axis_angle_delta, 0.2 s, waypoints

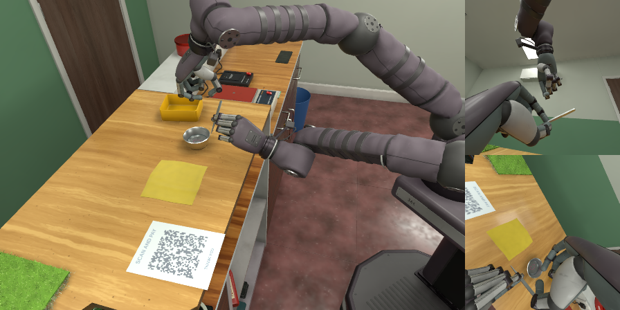R 615 -550 236, -38 -4 -92, 80 -51 -30, 6, tips 16 26 122, 17 59 123, 7 35 80, -9 32 70, -22 32 63. L 601 -533 167, 39 -91 -16, -53 -9 -84, 0, tips 15 -36 139, 15 -49 140, 7 -38 66, -9 -36 58, -23 -36 52. Camera 901 161 700, -33 -67 -66, -88 48 -5

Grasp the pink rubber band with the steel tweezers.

right position: 0.2 0.1 0.6; rotation: 0.43 -0.57 0.70 3.6; gripper: 0.6; thumb: 0.0 0.0 0.0; index: 0.0 0.0 -0.1; middle: 0.0 0.0 0.0; ring: 0.0 0.0 0.0; little: 0.0 0.0 -0.1
left position: 0.0 0.0 0.0; thumb: 0.1 -0.6 -0.1; index: 0.1 0.6 -0.3; middle: 0.0 0.0 0.0; ring: 0.0 0.0 0.0; little: 0.0 0.0 0.0
